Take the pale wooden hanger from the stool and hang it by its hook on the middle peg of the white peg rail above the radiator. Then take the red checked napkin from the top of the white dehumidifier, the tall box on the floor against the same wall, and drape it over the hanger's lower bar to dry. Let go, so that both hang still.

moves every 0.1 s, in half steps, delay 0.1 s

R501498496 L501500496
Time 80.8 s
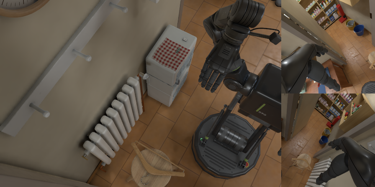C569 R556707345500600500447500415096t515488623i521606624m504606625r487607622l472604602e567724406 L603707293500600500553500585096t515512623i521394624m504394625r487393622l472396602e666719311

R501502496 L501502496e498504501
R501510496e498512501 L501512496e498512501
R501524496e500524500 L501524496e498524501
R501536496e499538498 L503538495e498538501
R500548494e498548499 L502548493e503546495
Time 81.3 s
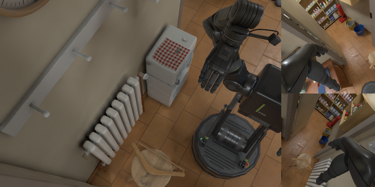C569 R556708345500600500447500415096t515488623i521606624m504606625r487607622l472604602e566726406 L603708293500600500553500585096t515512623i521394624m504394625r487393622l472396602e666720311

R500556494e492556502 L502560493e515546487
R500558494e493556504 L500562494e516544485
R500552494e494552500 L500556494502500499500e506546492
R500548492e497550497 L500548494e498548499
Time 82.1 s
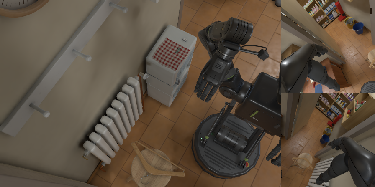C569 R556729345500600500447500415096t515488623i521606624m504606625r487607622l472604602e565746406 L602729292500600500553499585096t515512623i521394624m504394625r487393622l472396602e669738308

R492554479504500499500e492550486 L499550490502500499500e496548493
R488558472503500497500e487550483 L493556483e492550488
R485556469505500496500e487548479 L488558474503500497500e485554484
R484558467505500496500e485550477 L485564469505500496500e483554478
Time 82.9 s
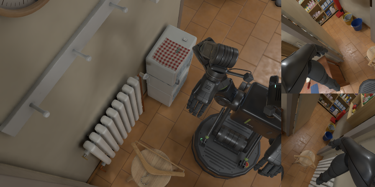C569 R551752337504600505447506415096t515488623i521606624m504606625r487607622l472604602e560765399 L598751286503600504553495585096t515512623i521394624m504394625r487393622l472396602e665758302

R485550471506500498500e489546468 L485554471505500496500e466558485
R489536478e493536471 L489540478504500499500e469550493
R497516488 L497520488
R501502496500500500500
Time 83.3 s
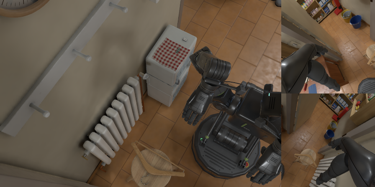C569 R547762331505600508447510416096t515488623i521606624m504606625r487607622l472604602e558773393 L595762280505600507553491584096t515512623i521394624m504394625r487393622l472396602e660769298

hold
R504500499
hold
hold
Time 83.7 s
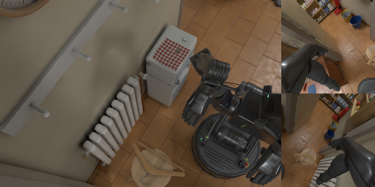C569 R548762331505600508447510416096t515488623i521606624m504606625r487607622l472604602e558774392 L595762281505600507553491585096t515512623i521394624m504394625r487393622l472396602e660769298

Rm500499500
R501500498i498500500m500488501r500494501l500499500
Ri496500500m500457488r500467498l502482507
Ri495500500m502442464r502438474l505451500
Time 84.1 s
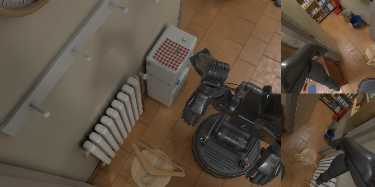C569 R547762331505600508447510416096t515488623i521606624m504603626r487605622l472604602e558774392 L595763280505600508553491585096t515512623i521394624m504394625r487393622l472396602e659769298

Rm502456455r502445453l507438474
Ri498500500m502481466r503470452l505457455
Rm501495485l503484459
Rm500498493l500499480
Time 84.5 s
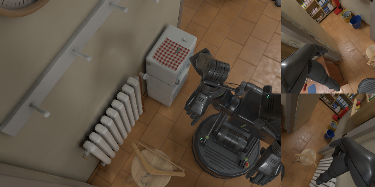C569 R547762331505600508447510416072t515488623i516604624m506545582r490541579l478539581e558774392 L595763280505600508553491585096t515512623i521394624m504394625r487393622l472396602e659769298

Rm500500495
Rr500500498l501500498
R492502500500502500500l501501499
R473512506499508498500r500500498
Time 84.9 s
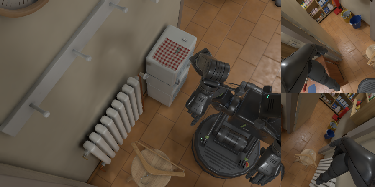C569 R547762331505600508447510416072t515488623i515605624m506544575r490540569l478538561e558774392 L595763280505600508553491585096t515512623i521394624m504394625r487393622l472396602e659769298

R447524511499516498500r500500498
R424538518499524498500
R403552526499530498500
R386570531499534498500r500501499
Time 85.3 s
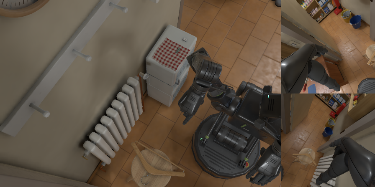C569 R539766333507599507440510421072t515488623i515605624m506544574r490540567l479539560e554777395 L595763280505600508553491585096t515512623i521394624m504394625r487393622l472396602e659769298

R375588535501536498500
R367610537503538497500
R365632536506538498500
R370654532508534500500
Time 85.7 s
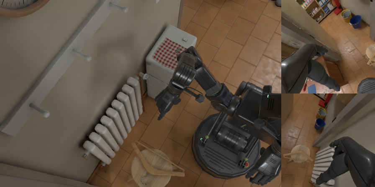C569 R515783340511599506423512437072t515488623i515606624m506544574r490540566l479539560e544788404 L595763280505600508553491585096t515512623i521394624m504394625r487393622l472396602e660769298

R380672525510528499500
R398686513510522499500
R418694497511516501500
R442696480509510504500
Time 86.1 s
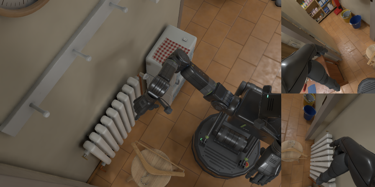C569 R491815346514599509413516454072t515488623i515606624m506544574r490540566l479539560e532808411 L595763280505600508553491585096t515512623i521394624m504394625r487393622l472396602e660769298

R468692463507502504500e459628504
R491684446502496508500e468626497
R509672433498490509500
R525654422495486510500e479624477
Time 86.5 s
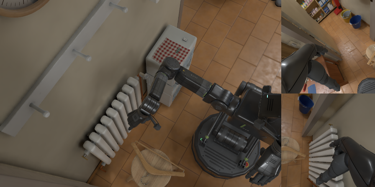C569 R483852341512598513411517458072t515488623i515606624m506544574r490540566l479539560e524832412 L595763280505600508553491585096t515512623i521394624m504394625r487393622l472396602e660770298

R538634418493484510500e486612473
R549610419490484509500e494594473
R558590420488482508500e497592470
R556564429487484506500e500574473
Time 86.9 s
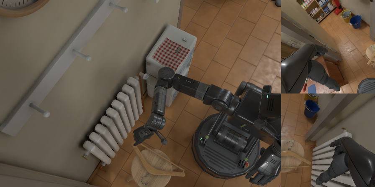C569 R489880326505599510415509449072t515488623i515606624m506544574r490540566l479539560e521854407 L595763280505600508553491585096t515512623i521394624m504394625r487393622l472396602e660769298

R553550441487486506500
R543534454488490503500
R531520470492492502500
R518508484
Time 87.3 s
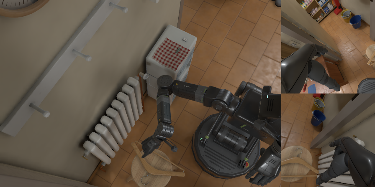C569 R498891313500600502420501440072t515488623i515606624m506544574r490540566l479539560e521866403 L595763280505600508553491585096t515512623i521394624m504394625r487393622l472396602e659770298

hold
hold
hold
hold
hold
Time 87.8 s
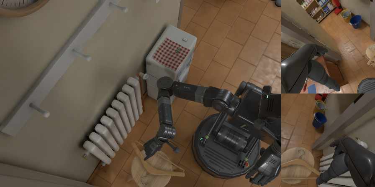C569 R500892311500600500421500439072t515488623i515606624m506544574r490540566l479539560e521868402 L595763280505600508553491585096t515512623i521394624m504394625r487393622l472396602e659770298

R502496499
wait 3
R499506498t500505501i500495501
R497518497t500511501i500490501
R492542494t500512501i500488501
R486562494t500511499i500487495
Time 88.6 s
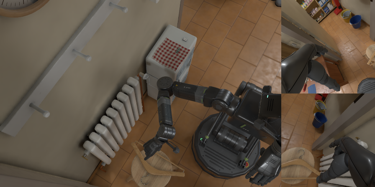C569 R500894311500600500421500439064t515493624i516600625m506544574r490540566l479539560e521868402 L595763280505600508553491585096t515512623i521394624m504394625r487393622l472396602e659770298

R479586492t500510494i500487488
R472602489t500512487i500490487
R471616488t500509486i499496492
R469618486t500503493i500498495
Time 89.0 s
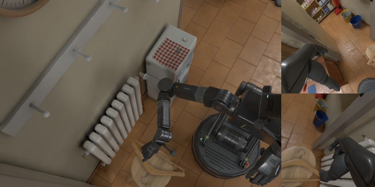C569 R496909310500600500421501439039t515509619i516582614m506544574r490540566l479539560e524874402 L595763280505600508553491585096t515512623i521394624m504394625r487393622l472396602e659770298

R471620488t500501499i500498498
R472622489t499501498i500499498
R476620490t500501497
R481620491
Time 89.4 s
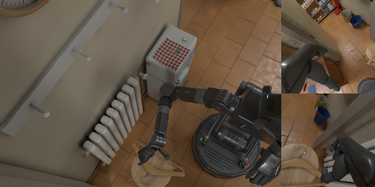C569 R490932307501600501421501439034t515513611i515579610m506544574r490540566l479539560e528885399 L595763280505600508553491585096t515512623i521394624m504394625r487393622l472396602e659770298

R485622492
R488624495
R493620496
R497616497
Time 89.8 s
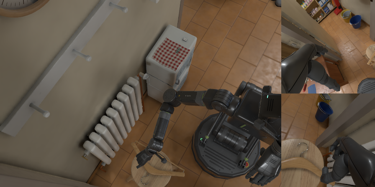C569 R486956306501600501421501439033t515514608i515580609m506544574r490540566l479539560e534896394 L595763280505600508553491585096t515512623i521394624m504394625r487393622l472396602e659770298

R499600498
R500582500
R500558500
R502534499
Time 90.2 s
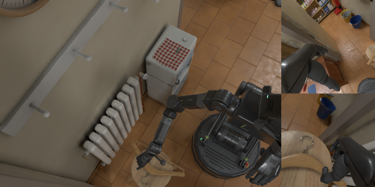C569 R486977306500600500421501439033t515514608i515580609m506544574r490540566l479539560e539904387 L595763280505600508553491585096t515512623i521394624m504394625r487393622l472396602e659770298

R499512498
R502502499
hold
hold
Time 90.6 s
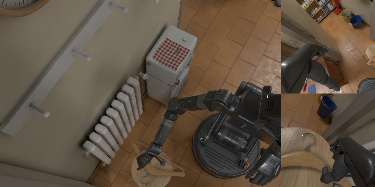C569 R486982306500600500421500439033t515514608i515580609m506544574r490540566l479539560e541906385 L595763280505600508553491585096t515512623i521394624m504394625r487393622l472396602e659770298

R500498500
R501500502
R502504501
R504506501
R504506501498498501500
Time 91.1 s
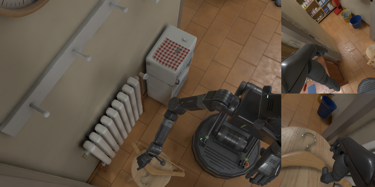C569 R486983306500600500421500439033t515514608i515580609m506544574r490540566l479539560e541906385 L595763280505600508553491585096t515512623i521394624m504394625r487393622l472396602e659770298

R502508501
R502510501
R504510501
R504508501
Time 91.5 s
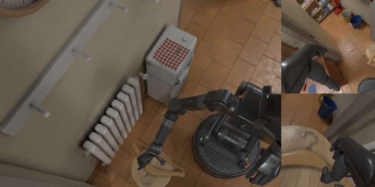C569 R486985306500600499422500438033t515514608i515580609m506544574r490540566l479539560e541907385 L595763280505600508553491585096t515512623i521394624m504394625r487393622l472396602e659770298

R504510501
R504510501
R504510501
R504510501500498500500
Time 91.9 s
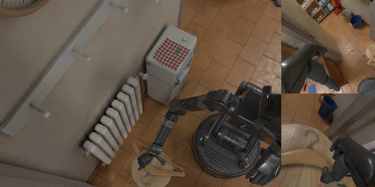C569 R487987306500600499422499438033t515514608i515580609m506544574r490540566l479539560e542907384 L595763280505600508553491585096t515512623i521394624m504394625r487393622l472396602e659770298

R504510501
R504508501
R504510501
R502510501
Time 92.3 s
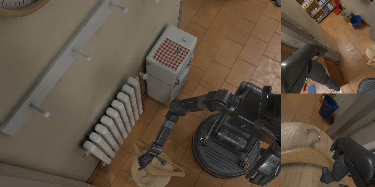C569 R487989306500600499422500437033t515514608i515580609m506544574r490540566l479539560e543908383 L595763280505600508553491585096t515512623i521394624m504394625r487393622l472396602e659770298

R502510501
R502508501
R504510501
R502510501
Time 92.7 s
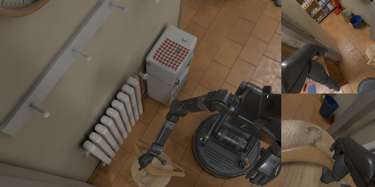C569 R488992307500600499422500437033t515514608i515580609m506544574r490540566l479539560e543909382 L595763280505600508553491585096t515512623i521394624m504394625r487393622l472396602e659770298

R502510499
R502510499
R502510499
R502510501
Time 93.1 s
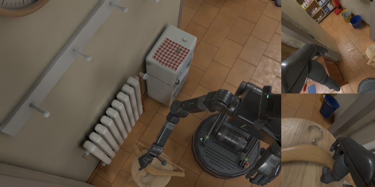C569 R488994306500600499422500437033t515514608i515580609m506544574r490540566l479539560e544909381 L595763280505600508553491585096t515512623i521394624m504394625r487393622l472396602e659770298

R501510502
R500510500
R501510498
R502510499
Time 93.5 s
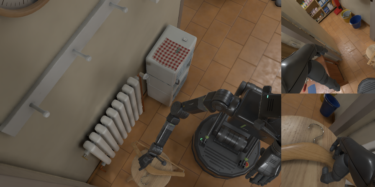C569 R488997307500600499422500437033t515514608i515580609m506544574r490540566l479539560e545910379 L595763280505600508553491585096t515512623i521394624m504394625r487393622l472396602e659770298

R502510499
R501508502
R502506499
R502506501
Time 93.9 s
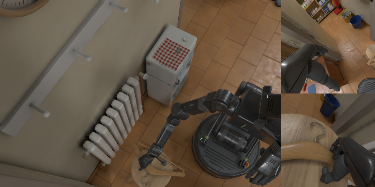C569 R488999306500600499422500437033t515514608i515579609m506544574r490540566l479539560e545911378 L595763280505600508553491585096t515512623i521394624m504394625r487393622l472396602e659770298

R502498499t500500501
Ri500501501
hold
R501498502
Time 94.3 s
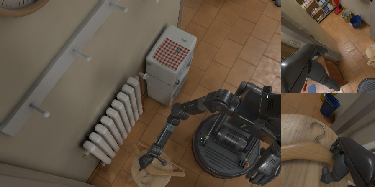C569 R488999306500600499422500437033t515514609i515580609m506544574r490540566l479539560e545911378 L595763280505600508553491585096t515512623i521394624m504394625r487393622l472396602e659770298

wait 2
Rt501503498i501497498
Rt501505498i501495498
hold
Rt500503499i500497499
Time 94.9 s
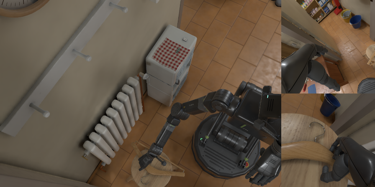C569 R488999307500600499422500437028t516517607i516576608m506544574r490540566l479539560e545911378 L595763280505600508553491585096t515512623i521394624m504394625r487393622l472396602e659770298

Rt501505499i500499499
hold
hold
Rt499500500i500496500r500500499l500500499
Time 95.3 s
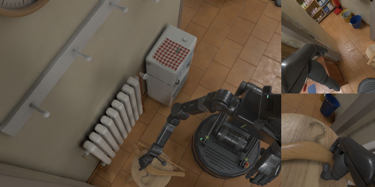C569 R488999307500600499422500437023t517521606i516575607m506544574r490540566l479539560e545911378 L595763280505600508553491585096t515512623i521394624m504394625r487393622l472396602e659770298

Rt500506498i502490497m500500497r500500497l500500497
Rt501512496i503485494
Rt501514496i502486495m500500497r500500497l501500497
R502490499t501516495i502485495m500500497r500500497l501501498
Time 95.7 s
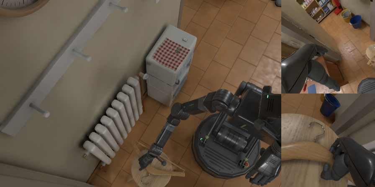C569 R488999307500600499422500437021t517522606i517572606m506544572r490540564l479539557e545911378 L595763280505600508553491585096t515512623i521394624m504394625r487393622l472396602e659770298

R502482499t501516495m500500497l501501498
R500466500m500500497r500500497l500500498
R501450502t501517493m500500497l500500498
R500428500m500500497r500501497l500500498
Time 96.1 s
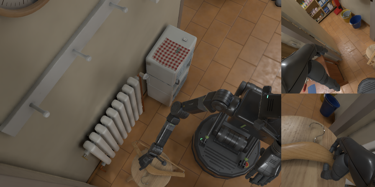C569 R488997307500600500422500437020t517522607i517572607m506544568r490540561l479540555e545910380 L595763280505600508553491585096t515512623i521394624m504394625r487393622l472396602e659770298

R502412501
R502394501499502502500m500500497r500501497l500501498
R504384505500504506500
R503378510497508511500
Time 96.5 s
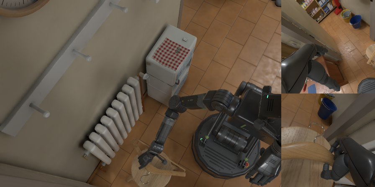C569 R488978307498600499422498438020t517523607i517572607m506544565r490541557l478541552e542906388 L595763280505600508553491585096t515512623i521394624m504394625r487393622l472396602e659770298

R504376513496510514500m500501499r500501499l500501499
R503376518495514518500e491470546
R504376520496516522500e493472542
R504378522495520524500i503484494r499501499e498478536
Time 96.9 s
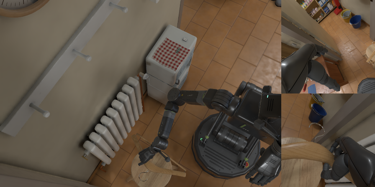C569 R488955310488599497418488444021t517523607i517572607m506545563r490542556l478542551e540901398 L595763280505600508553491585096t515512623i521394624m504394625r487393622l472396602e659770298

R505380524493520527500
R503378524494522529500
R503378524494520529500
R503378524493520527500
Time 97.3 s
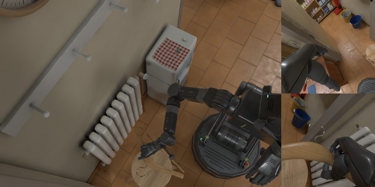C569 R488935314472596496415473455021t517523607i517572607m506545563r489542556l478542551e540897404 L595763280505600508553491585096t515512623i521394624m504394625r487393622l472396602e660769298

R502378527493520527500e490486507
R502382527493522527500e485486500
R500382527494522529500e482484495
R500382527494522529500e483486491
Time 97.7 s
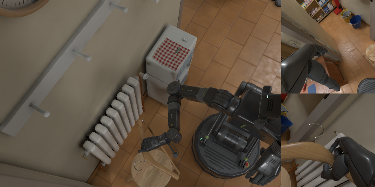C569 R487909320452588496417453470021t517523607i517572607m506545563r489543556l478542551e539895406 L595763280505600508553491585096t515512623i521394624m504394625r487393622l472396602e659770298

R498382528496522528500e478484488
R498382528493520527500e477482484
R498380530493520527500e474478483
R498382530493520527500e472474481
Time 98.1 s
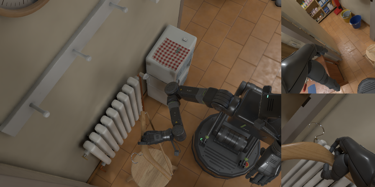C569 R486886325436577501424437483021t517523607i517572607m506545563r489543556l478542551e535892404 L595763280505600508553491585096t515512623i521394624m504394625r487393622l472396602e659770298

R496382530494522529500e469470478
R496384530494522529500e467466479
R496384530493520527500e467462479
R494382531493520527500e473476472
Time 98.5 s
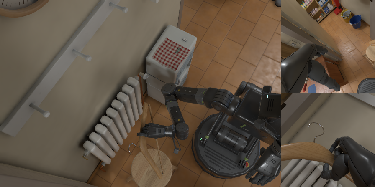C569 R485864332424564508436424496021t517523607i517572607m506545563r489543556l478542551e529887400 L595763280505600508553491585096t515512623i521394624m504394625r487393622l472396602e659770298

R494382531493520527500e485502456
R493384533493522527500e493522440
R493386533493520527500e496526430
R491386534494520529500e495522426
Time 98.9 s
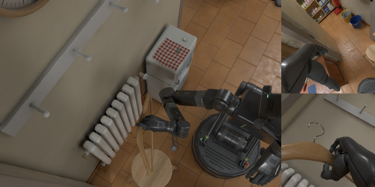C569 R483844337416552515448415506021t517523607i517572607m506545563r489543556l478542551e525885392 L595763280505600508553491585096t515512623i521394624m504394625r487393622l472396602e660769298

R491384534494520529500e490502436
R492386536494520529500
R490384536494520529500
R490386536494520529500
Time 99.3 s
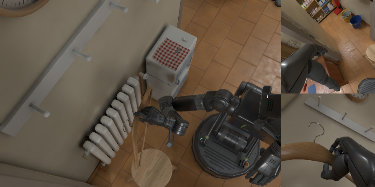C569 R481819346410535526468407516021t517522607i517572607m506545563r489543556l478542551e523885380 L595763280505600508553491585096t515512623i521394624m504394625r487393622l472396602e660769298

R488384537493520527500e471442492
R488386537493520527500e474440495
R488386539493520527500e477442494
R486386537493518527500e481446491
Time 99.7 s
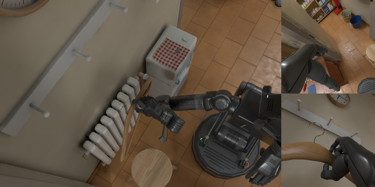C569 R478797353409521537488404523021t517522607i517572607m506545563r489543556l478542551e517874377 L595763280505600508553491585096t515512623i521394624m504394625r487393622l472396602e660769298

R486386537493518527500e482446489
R482388537495516524500
R478386538496514522500t503517493i502485495r500501500
R471388538497512518500
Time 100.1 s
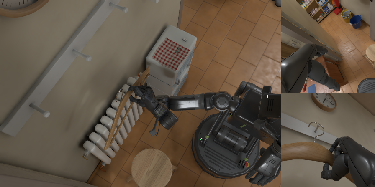C569 R474775361412508547506404527021t517523607i517572607m506545563r489543556l478542551e514863374 L595763280505600508553491585096t515512623i521394624m504394625r487393622l472396602e659770298

R469392536496508516500
R470400532498506513500e494438479
R471412527498504509500
R473428522
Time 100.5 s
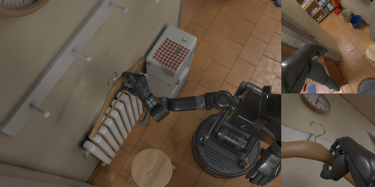C569 R468755368415501553516406529021t518523607i517572608m506545563r490543556l478542551e512851368 L595763280505600508553491585096t515512623i521394624m504394625r487393622l472396602e659770298

R478444517
R487462512501500504500
R494474508
R499486504
